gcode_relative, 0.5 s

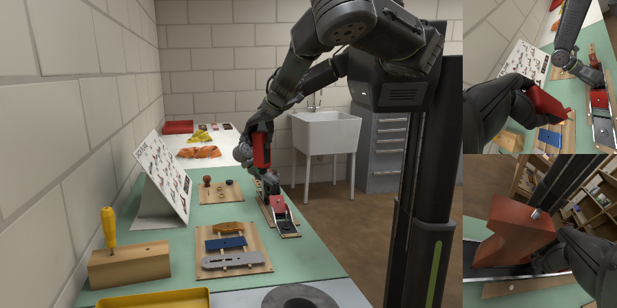R 391 -92 885, -3 -8 -100, -95 32 0, 0, tips 13 33 104, 20 46 105, 5 47 105, -8 34 53, -18 33 48. L 426 96 1138, -2 -2 -100, -79 61 0, 35, tips 5 -15 103, 18 -61 105, 4 -63 106, -10 -62 103, -24 -58 92. Base. Camera 427 993 1357, 10 -96 -27, -100 -9 -3

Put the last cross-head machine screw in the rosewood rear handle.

T1 G91 G1 X-0.2 Y-0.8 Z0.1 A0.0 B0.0 C0.0 S0.0
T1 M100 (thumb) 0.2 2.3 -0.7
T1 M100 (index) -1.3 -1.3 0.3
T1 M100 (middle) 0.1 -1.0 -1.0
T1 M100 (ring) 0.1 1.0 -1.3
T1 M100 (little) -0.2 -0.1 -1.2
T2 G91 G1 X0.0 Y0.0 Z0.0 A0.0 B0.0 C0.0 S20.3
